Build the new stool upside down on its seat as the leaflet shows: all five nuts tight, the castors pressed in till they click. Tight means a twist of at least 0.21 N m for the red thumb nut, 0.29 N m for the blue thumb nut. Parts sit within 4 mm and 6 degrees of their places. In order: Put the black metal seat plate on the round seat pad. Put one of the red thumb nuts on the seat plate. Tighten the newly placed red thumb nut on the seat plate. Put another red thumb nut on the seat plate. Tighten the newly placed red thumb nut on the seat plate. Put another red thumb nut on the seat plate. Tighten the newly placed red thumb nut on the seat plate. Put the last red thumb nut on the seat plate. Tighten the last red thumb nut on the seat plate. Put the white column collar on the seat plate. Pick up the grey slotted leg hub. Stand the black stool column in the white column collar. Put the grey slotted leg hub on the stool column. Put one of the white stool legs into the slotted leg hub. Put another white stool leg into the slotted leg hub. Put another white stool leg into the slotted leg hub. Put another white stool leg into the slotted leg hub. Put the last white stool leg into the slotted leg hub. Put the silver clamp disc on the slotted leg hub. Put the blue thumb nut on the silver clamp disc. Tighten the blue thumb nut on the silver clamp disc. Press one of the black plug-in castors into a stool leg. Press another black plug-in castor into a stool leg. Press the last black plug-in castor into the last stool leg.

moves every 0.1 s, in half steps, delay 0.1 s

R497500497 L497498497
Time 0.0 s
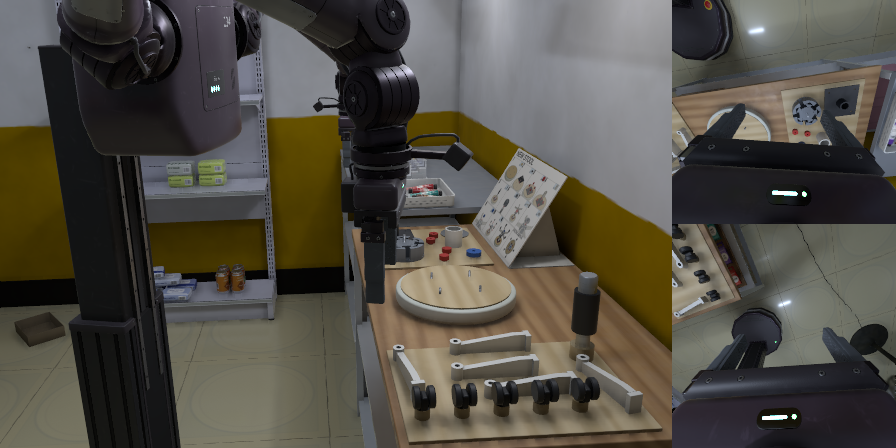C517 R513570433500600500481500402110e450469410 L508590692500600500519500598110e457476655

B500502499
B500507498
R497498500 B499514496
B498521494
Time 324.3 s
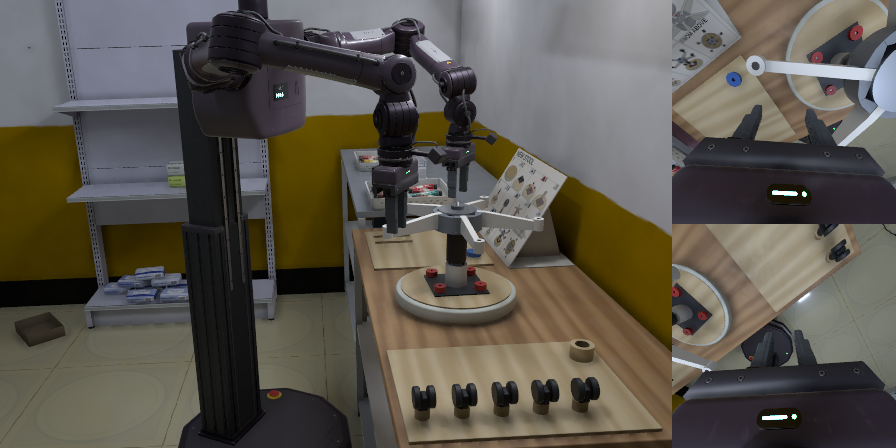C517 R528594554501600501451501413029e457503540 L580611674500600500447500415062e550508733

L537572585500478500500
L541578578501480499500
L541582572500482497500
L540588565499484499500
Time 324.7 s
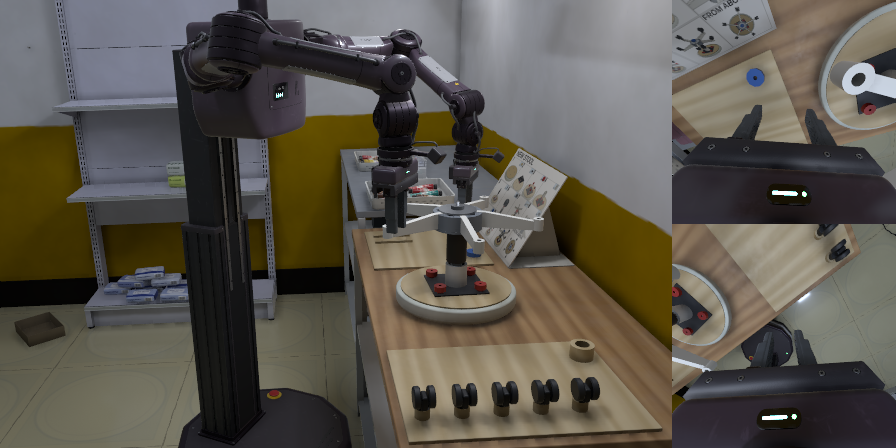C517 R528594554501600500451501413029e457503540 L589628693500600500461500408062e547516740

L538590558500486500500
L533590544501488499500
L524586532500490497500
L514568520499494499500
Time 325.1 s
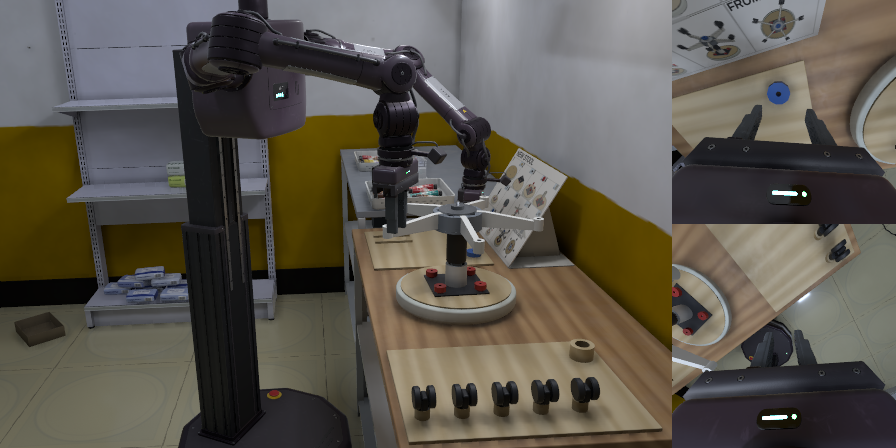C517 R528594554501600500451501413029e457503540 L597648705500600500471500404062e548527735

L507546507
L503522500
L497506500
hold
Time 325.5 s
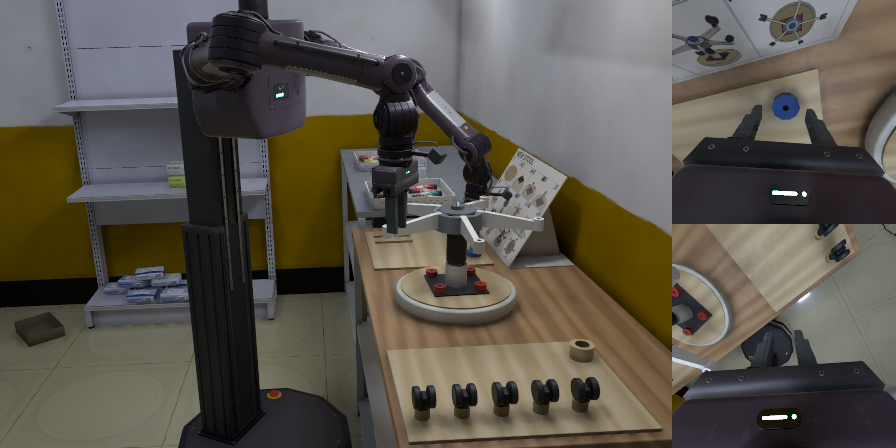C517 R528594554501600500451501413029e457503540 L599657707500600500472500404062e548536730

hold
hold
L499496499500498500500
L497500497500508500500
L497508497500524500500
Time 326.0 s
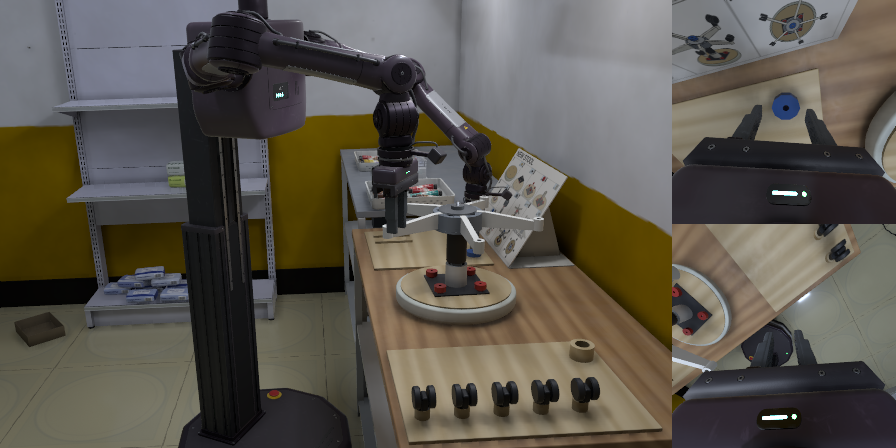C517 R528594554501600500451501413029e457503540 L599657707500600500473500404062e548536730

L496516499501530499500
L494526497501526499500
L497530497500518500500
L496526499
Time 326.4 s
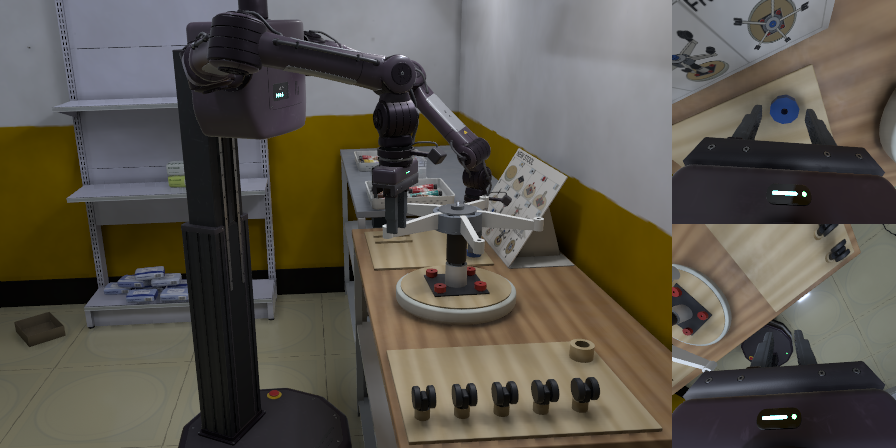C517 R528594554501600500451501413029e457503540 L599661706500600500455500411062e548538727

L497514500
L496504501
hold
hold
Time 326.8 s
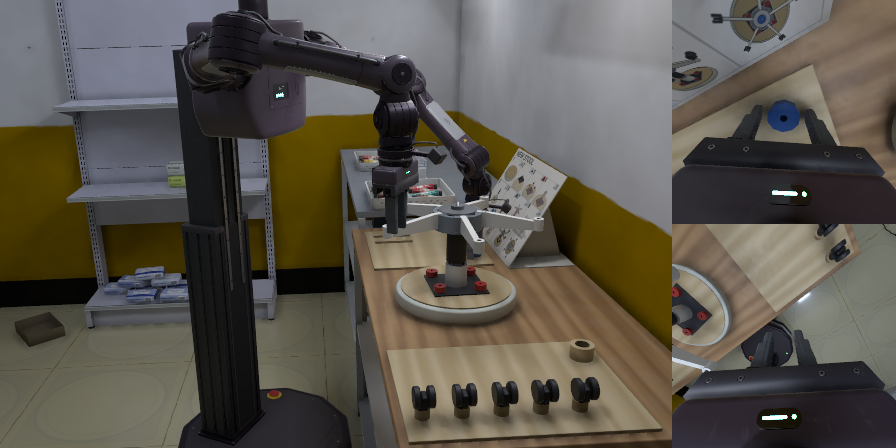C517 R528594554501600501451501413029e457503540 L599666706500600500452500412062e548541724

L497498500499500499460
L497498500500500500460
L497498500500500500460
L497498500500500500460
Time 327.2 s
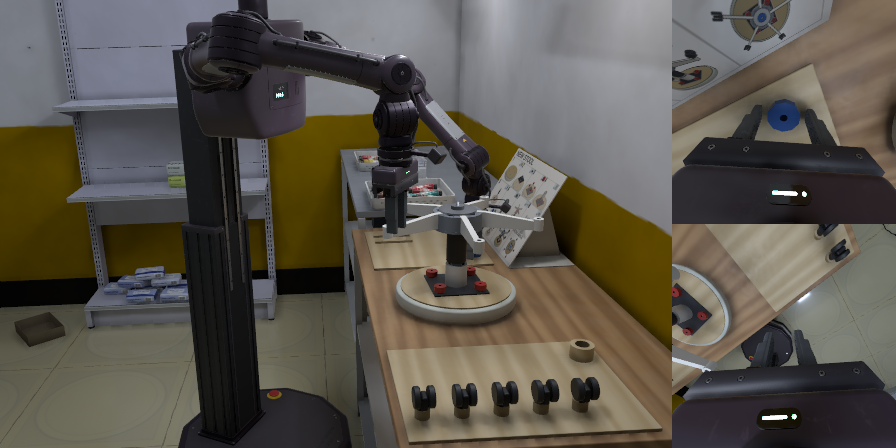C517 R528594554501600501451501413029e457503540 L599666706500600500452500412060e548541724

L496498501500500500460
L497498500500500500490
L497498500500500500490
L497498500500500500490
hold
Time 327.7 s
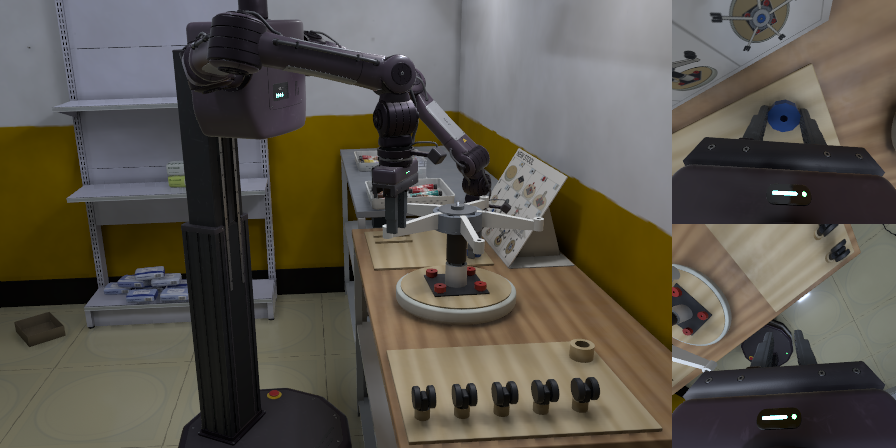C517 R528594554501600501451501413029e457503540 L599666706500600500452500412044e548541724

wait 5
L497496500
L496496499
hold
hold
hold
L499474501
L497448500
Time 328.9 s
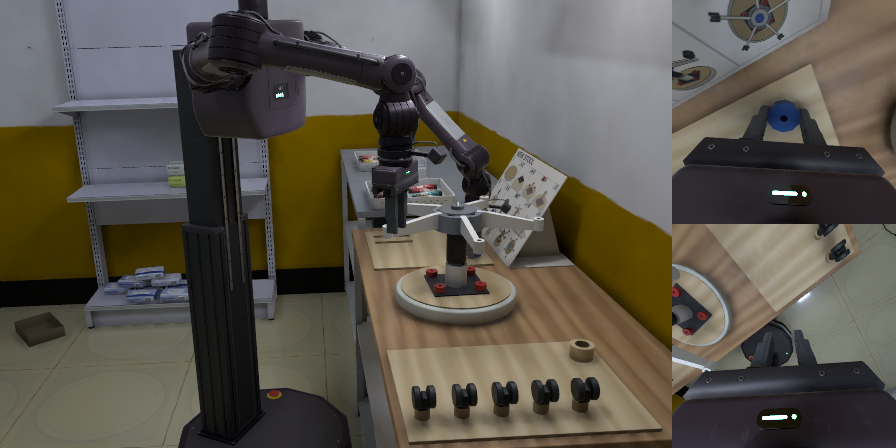C517 R528594554501600501451501413029e457503540 L598666706500600500452500412044e548541724

L493430496500494500500
L486424492500486500500
L473412482500470500500
L460400469500454500500
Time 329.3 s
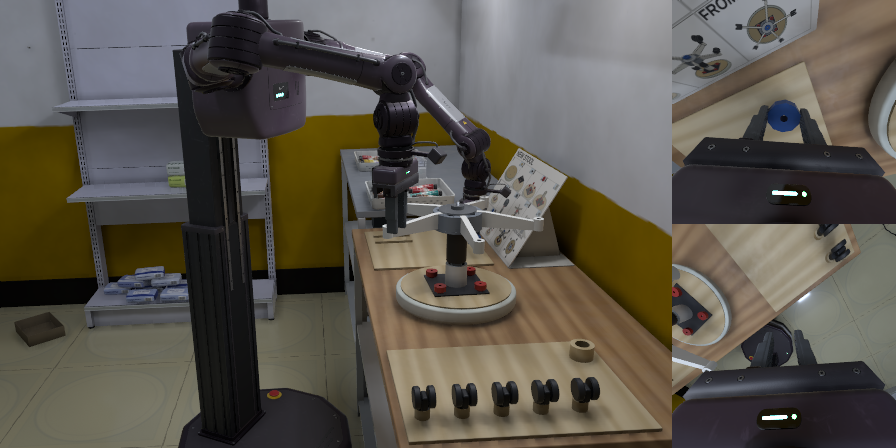C517 R528594554501600501451501413029e457503540 L597652705501600500457500410044e548531733

L453394459501440501500
L450396453500432503500
L450400445500424503500
L450404439501418501500
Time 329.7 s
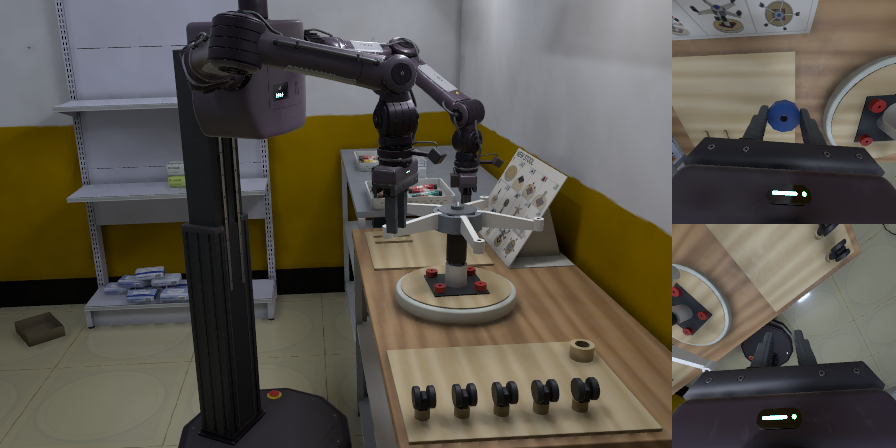C517 R528594554501600501451501413029e457503540 L588630696501600500498500400044e545521744

L452410432501410501500
L453416428500404500500
Re504502501 L459426422499400501500e520480458
L466436418500398503500e525460438
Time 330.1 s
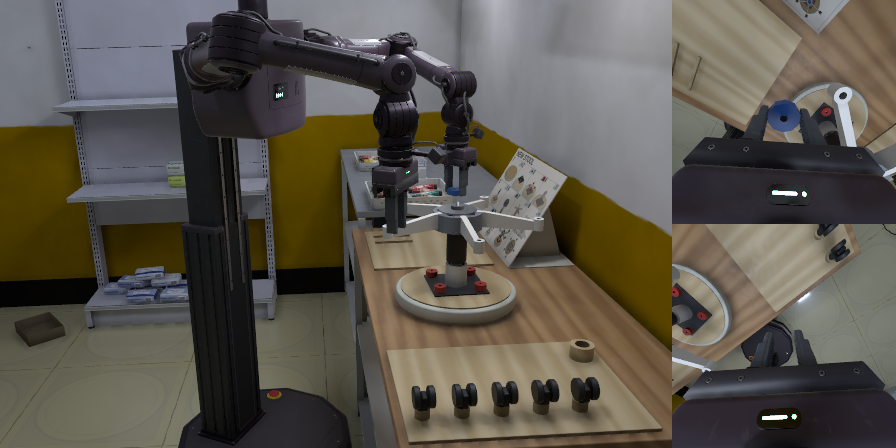C517 R528594554501600501451501413029e457503540 L578610682501600500561499421044e545518744

L473446417500398503500e525438424
L480458415500400500500e520432418
L488468415500400500500e514440409
L497474415500398500500e511468409
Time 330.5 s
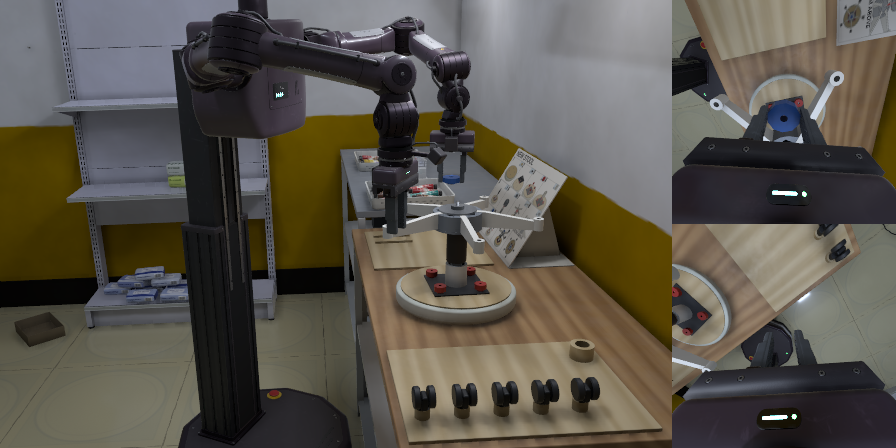C517 R528594553501600501451501413029e457503540 L573598664500600500599500486044e550506730

L505484412500398500500e508488407
L511494412499400501500e505504404
L517502415499404499500e498502405
L518508422499414499500e494510410
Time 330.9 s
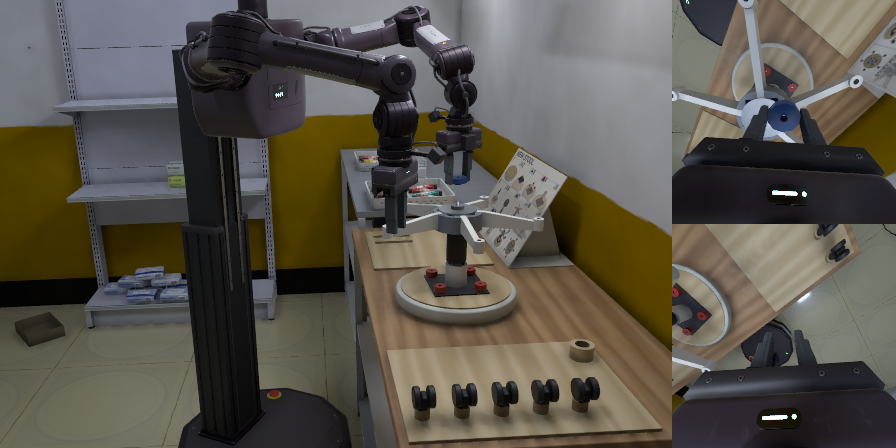C517 R528594553501600501451501413029e457503540 L574594644499600501581500559044e552501710

L518506439499434499500
L513506459499454499500
L506504483499476499500
hold
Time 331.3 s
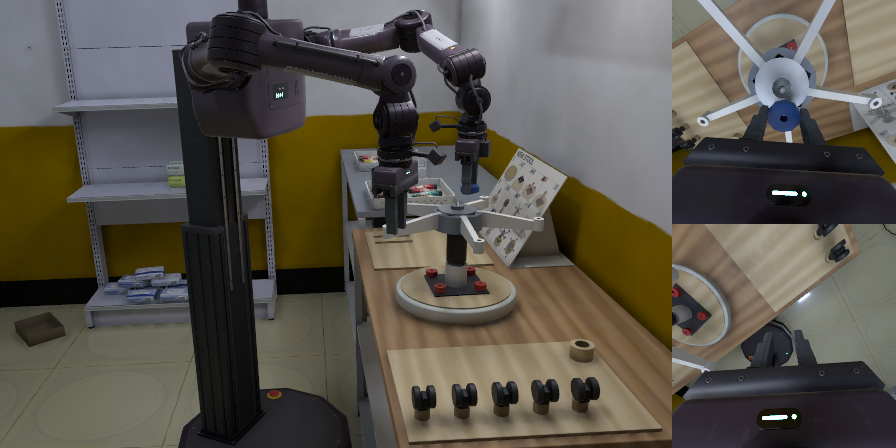C517 R528594553501600501451501413029e457503540 L578596629500600501540500592044e551504695

hold
hold
L500498503500500500500
hold
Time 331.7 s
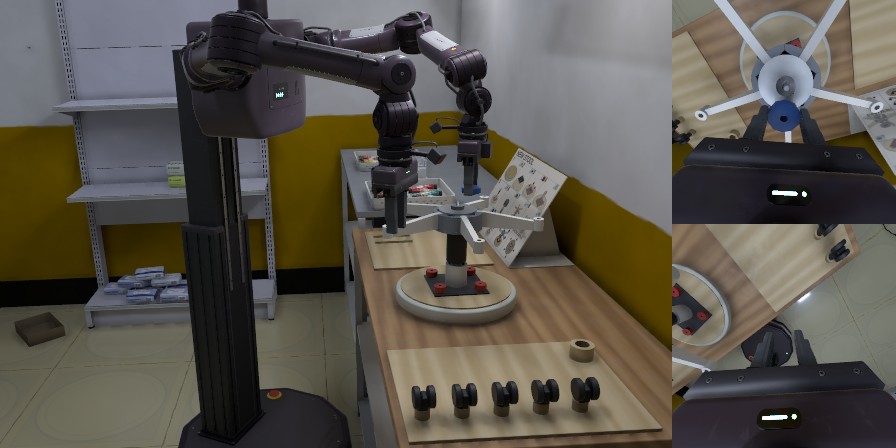C517 R528594553501600501451501413029e457503540 L579596629500600500537500593044e551504695

L487502507
L468508516
L460514520
L469518517
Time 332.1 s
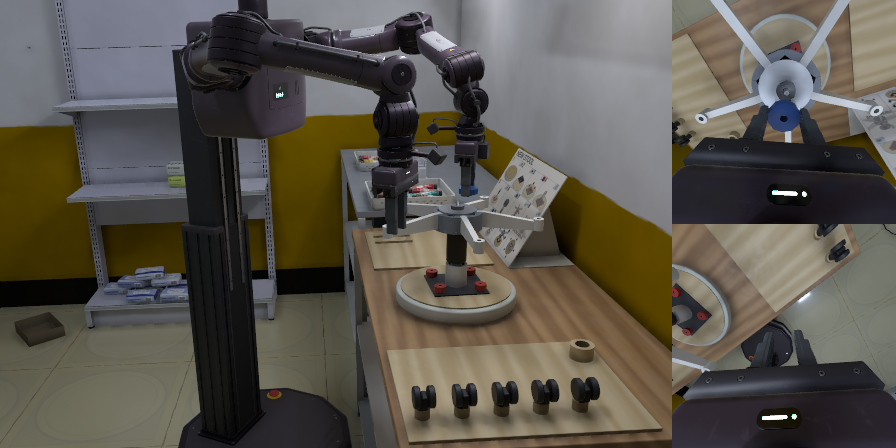C517 R528594553501600501451501413029e457503540 L576597630500600500537500593044e551505697

L482514510
hold
hold
hold
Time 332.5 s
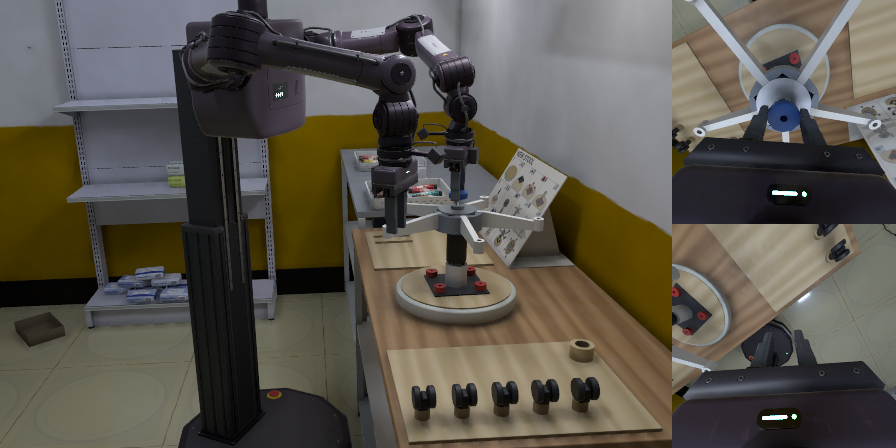C517 R528594553501600501451501413029e457503540 L571600632500600500537500593044e552506699

hold
hold
hold
L500498506
hold
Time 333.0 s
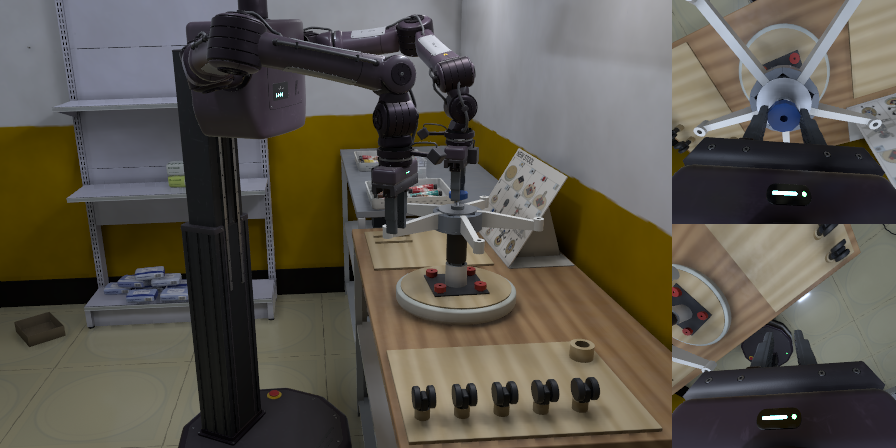C517 R528594553501600501451501413029e457503540 L572600632500600500537500593044e552506699

L499500504
hold
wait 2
L497502503
L496506501
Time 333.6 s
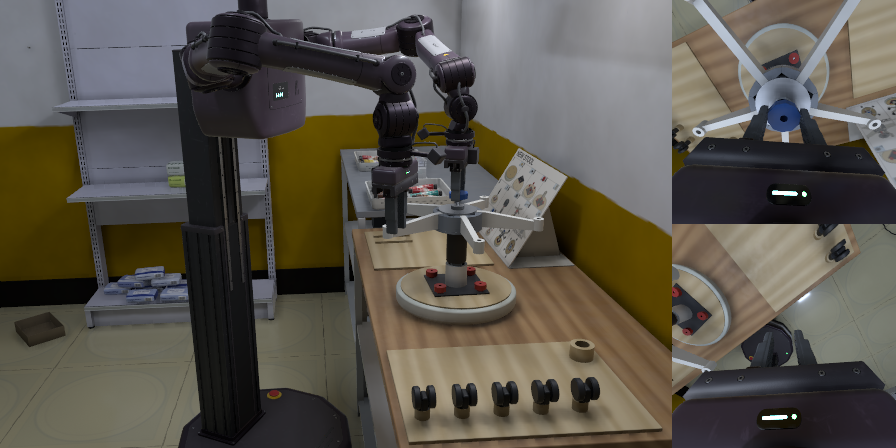C517 R528594553501600501451501413029e457503540 L572601632500600500537500593044e552506700

L499508501
L499508501
hold
L497500503
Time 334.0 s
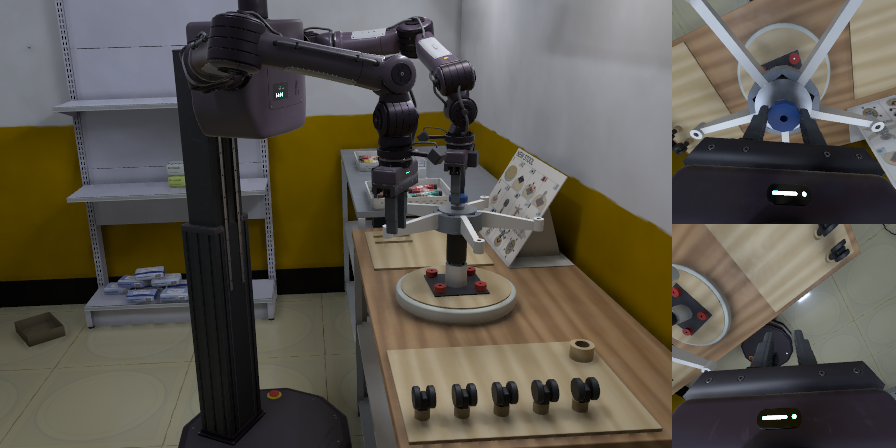C517 R528594553501600501451501413029e457503540 L572602632500600500537500593044e552507699

hold
hold
R499504527500490500512
R499508555500478500500
R499514583500466500500
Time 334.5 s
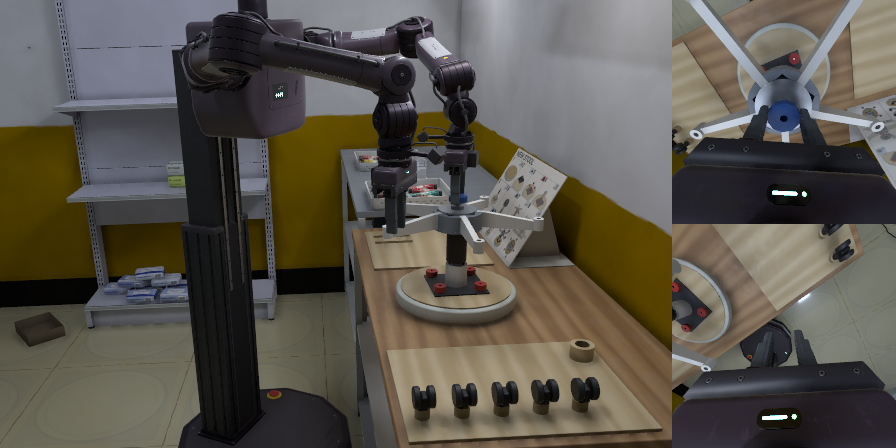C517 R528595557501600501456501410029e458503540 L571602632500600500537500593044e552507699

R500518605500458500500e542500520
R500520616497452500500e557502528
R499520620497450500500e562502534
R499522623500450500500e567504541
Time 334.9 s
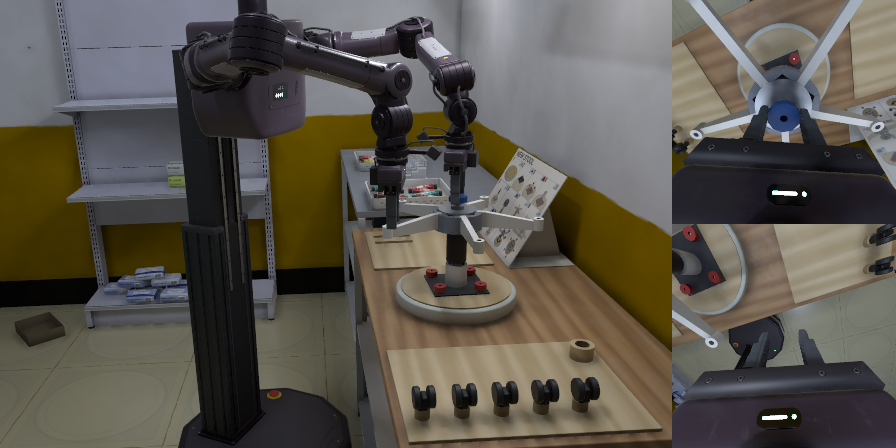C517 R528599580501600500487500401041e466504544 L571602632500600500537500593044e552508699

R498522619500452500500e568508548
R499520612500454500500e565512551
R499518600500458500500e561510555
R499514578501468501500
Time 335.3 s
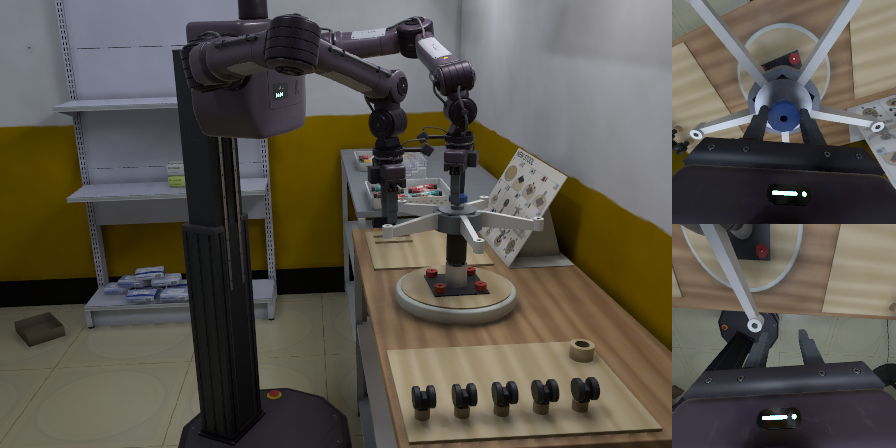C517 R528604605500600500524499403041e480505554 L571602632500600500537500593044e552507699

R499508552501478501500
R499504527501488499500
hold
hold
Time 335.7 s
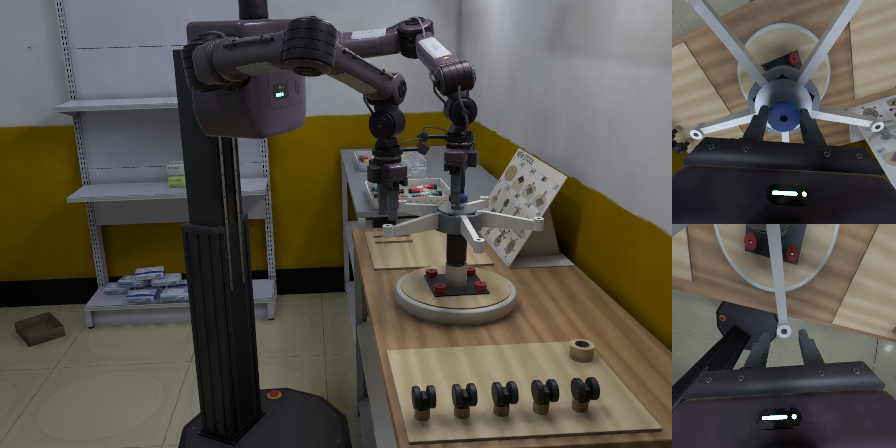C517 R528606615500600500538500407041e487506561 L572602632500600500537500593044e552507699

hold
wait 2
R500498500
hold
hold
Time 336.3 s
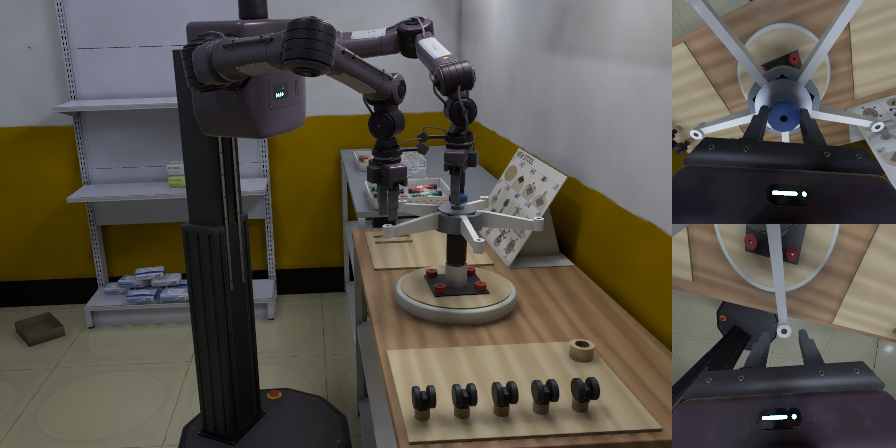C517 R528606614500600500537500407041e487506561 L572602632500600500537500593044e552507699

hold
R499520499
R499540499499500501500
R497544500
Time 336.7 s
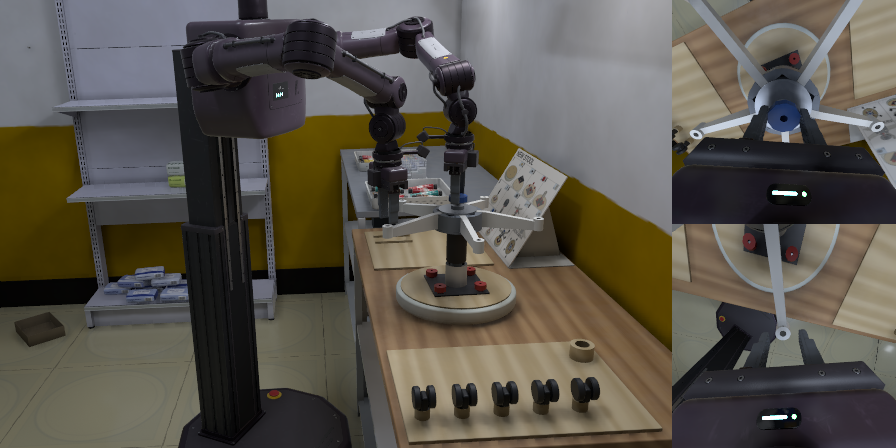C517 R528609614500600500537500407041e487507561 L571602632500600500537500593044e552507699

R497538500
R497522500
hold
hold
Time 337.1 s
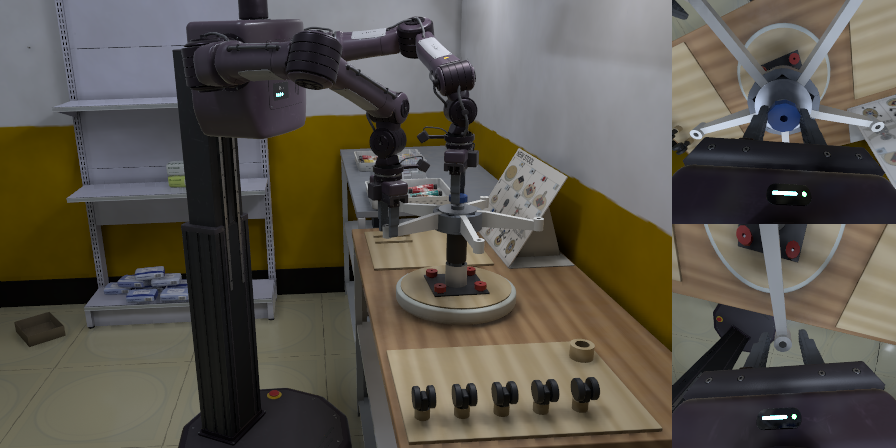C517 R528616614500600500537500407041e489512562 L572602632500600500537500593044e552507699

R497498500500500500481
hold
hold
hold
hold
